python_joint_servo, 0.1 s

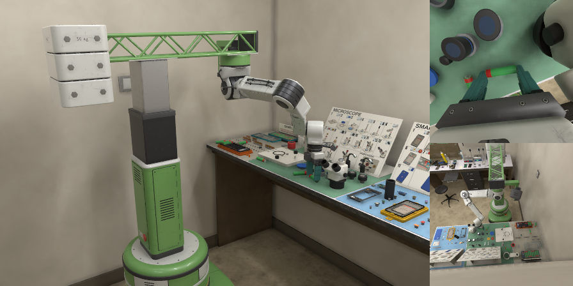R joints 95 95 -132 131 64 -56 -120, 585 -269 26, 0 0 -100, -31 -95 0, 64. Torso joints 399. Base. Camera -643 -1448 671, 49 83 -28, 86 -51 -3
arm.servo_j([1.661, 1.664, -2.295, 2.291, 1.119, -0.981, -2.094])
arm.gripper.move(0.064)
torso.move(0.399)
base.move(0.000, 0.000, 0.000)

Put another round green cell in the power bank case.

arm.servo_j([1.664, 1.712, -2.257, 2.339, 1.161, -0.992, -2.093])
arm.gripper.move(0.059)
